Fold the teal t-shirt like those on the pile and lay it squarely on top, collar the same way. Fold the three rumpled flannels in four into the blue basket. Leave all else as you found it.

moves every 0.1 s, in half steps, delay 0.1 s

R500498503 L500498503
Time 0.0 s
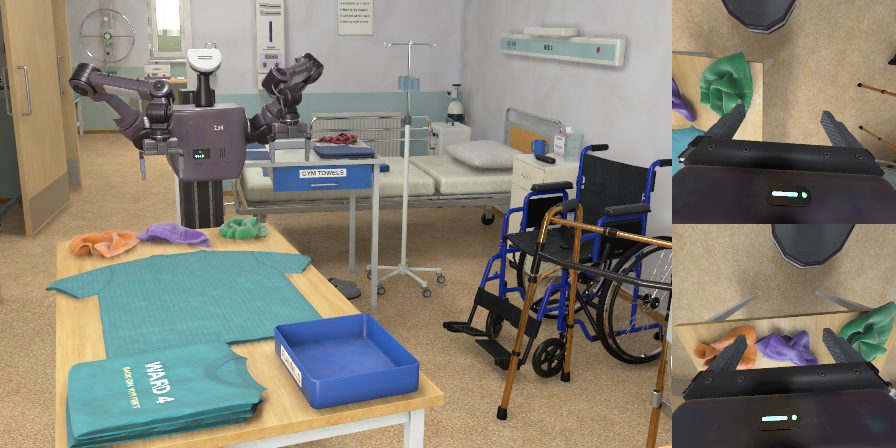C516 R355630847500600500594500535110e287552881 L460619865500600500594500535110e473546941

L498488496496500499500
L493474487491502498500
R499500502 L490454474485506496500
L486434463479508494500
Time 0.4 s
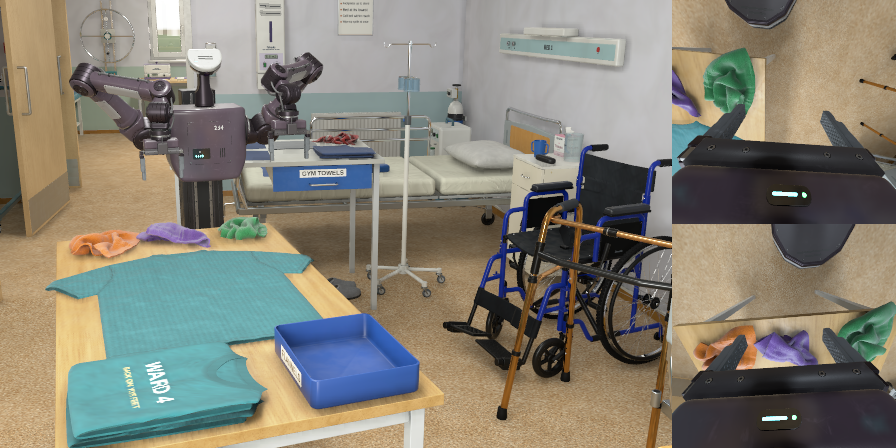C516 R355630847500600500594500535110e287552881 L459615863501600496594501534110e472545941

L482422458477508494500
L482422455477506494500e472482503
L485422455475506493500e472482503
L483422456474508495500e475484503
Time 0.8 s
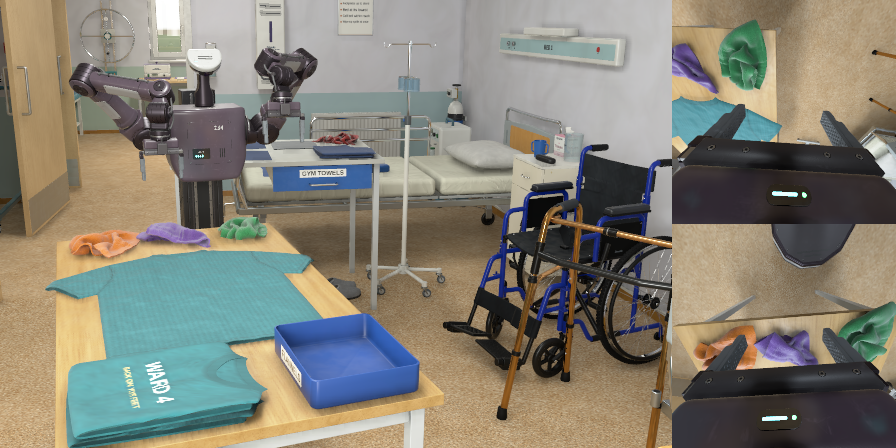C516 R355630847500600500594500535110e287552881 L455599853505597478596502528110e467541943

L483420456475508496500
L483422456477508494500
L482422455475508493500
L483420456474508495500
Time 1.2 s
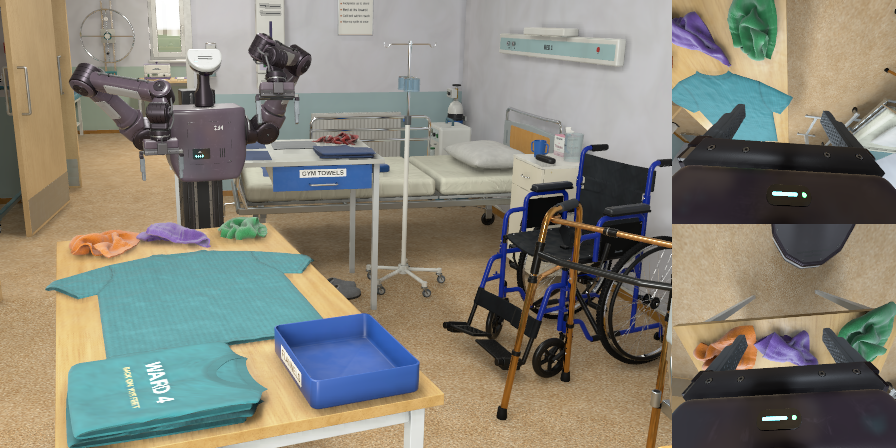C516 R355630847500600500594500535110e287552881 L451581843507591460598502522110e461538943

L483420456474508495500
L483420456475508493500
L482420458477508494500
L482420458475506496500
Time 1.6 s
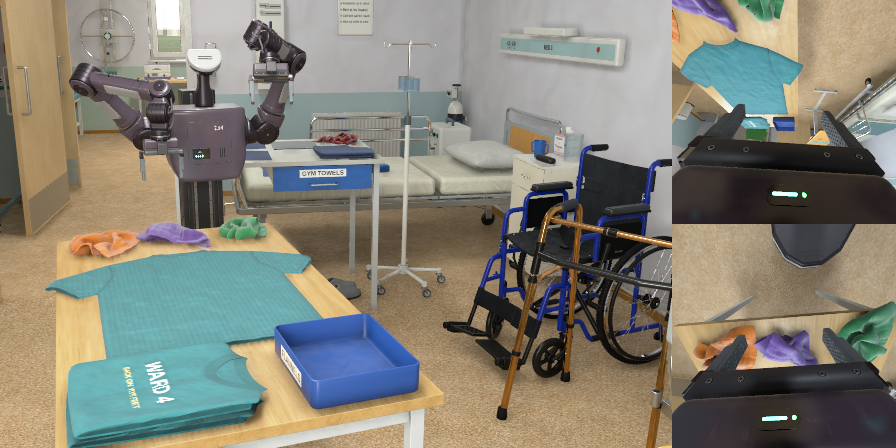C516 R355630847500600500594500535110e287552881 L448563833508582443599501515110e457536942

L486432463478506496500
L490446474482506496500e493504477
L494466485490504497500e500508480
L499488494496500499500
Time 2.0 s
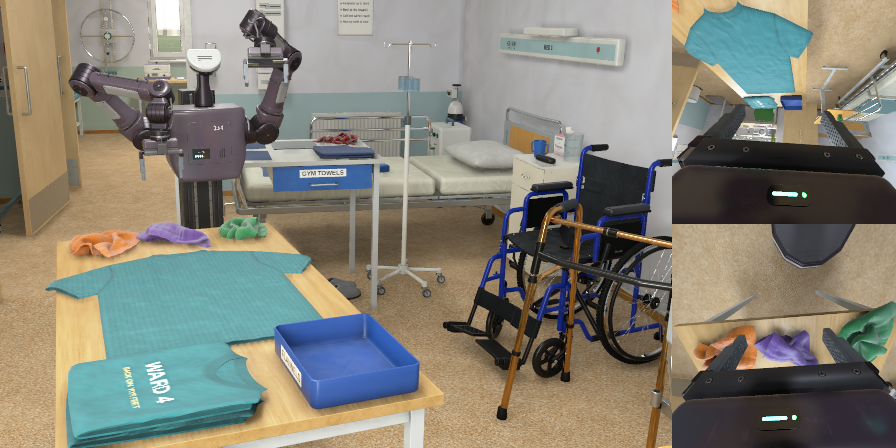C516 R355630847500600500594500535110e287552881 L444550825507573432599500511110e453536939

hold
L501498506
L501498506
hold
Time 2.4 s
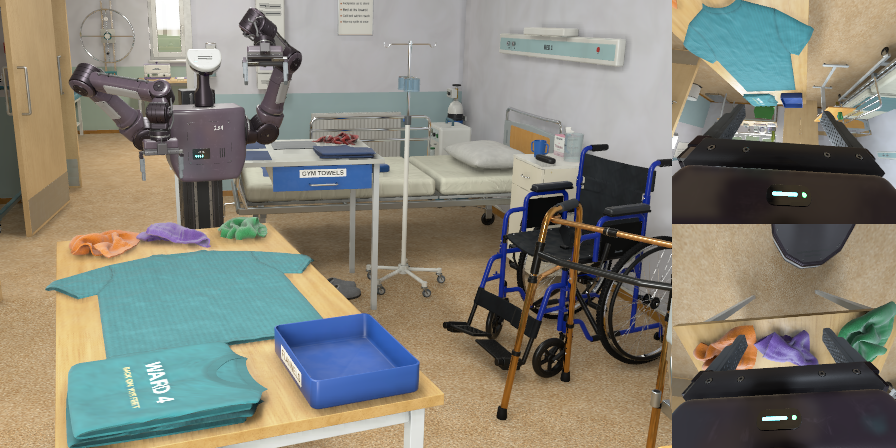C516 R355630847500600500594500535110e287552881 L444549825508572431599500511110e453536938

R500498503
L501500506
hold
hold
L502498504
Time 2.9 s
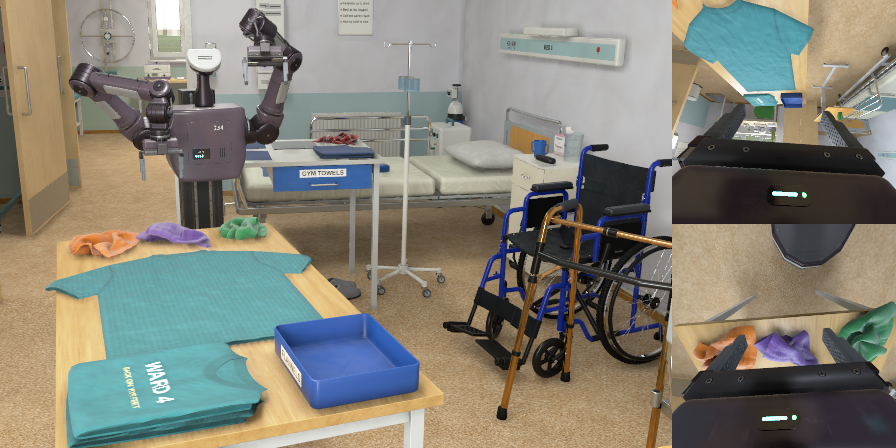C516 R355630847500600500594500535110e287552881 L444549825508572431599500511110e453536938

hold
R500498503 L500498503
R500490503e504490498 L500490503e501492496
R500474503e504474498 L500474503e502476497
R500460503e504460498 L500460503e501462496
